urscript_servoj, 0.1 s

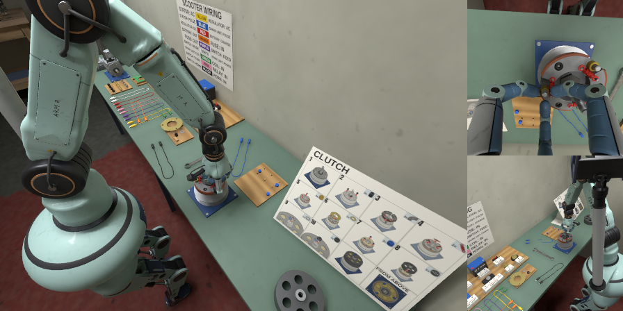R joints 23 18 129 6 27 -91, 329 -144 116, -1 0 -100, 45 89 0, 21, tips 0 -18 133, 16 9 133, -16 9 132. Torso joints 289. Base. Camera 109 -535 736, 41 55 -73, 79 -61 -2
servoj([0.3973, 0.3226, 2.2433, 0.1041, 0.4724, -1.5885])
rq_move(218)
set_thumb([0.000, -0.018, 0.133])
set_index([0.016, 0.009, 0.133])
set_middle([-0.016, 0.009, 0.132])
set_torso([0.289])
set_base([0.000, 0.000, 0.0000])

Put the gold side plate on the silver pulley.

servoj([0.3995, 0.2812, 2.2372, 0.0958, 0.5202, -1.5807])
set_thumb([0.000, -0.019, 0.133])
set_middle([-0.015, 0.009, 0.132])
